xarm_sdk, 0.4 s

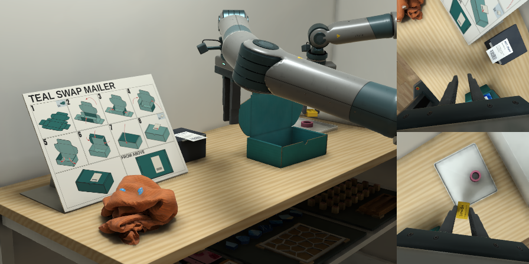R 733 -348 97, 11 -10 -99, -68 -74 0, 35. L 703 157 162, 0 0 -100, 88 -47 0, 30. Base. Camera -262 1480 554, 61 -75 -26, -77 -63 1
right.set_servo_cartesian([733.1, -347.5, 97.3, -179.8, -8.4, -42.7])
right.set_gripper_position(232)
left.set_servo_cartesian([702.9, 156.8, 161.6, 179.8, 0.1, 61.7])
left.set_gripper_position(199)
base.move(0.0, 0.0, 0.0)

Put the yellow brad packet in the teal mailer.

right.set_servo_cartesian([645.0, -246.3, 127.6, -180.0, -8.0, -20.1])
right.set_gripper_position(216)
left.set_servo_cartesian([703.4, 156.5, 161.2, 179.9, 0.0, 61.7])
base.move(0.0, 0.1, 0.0)
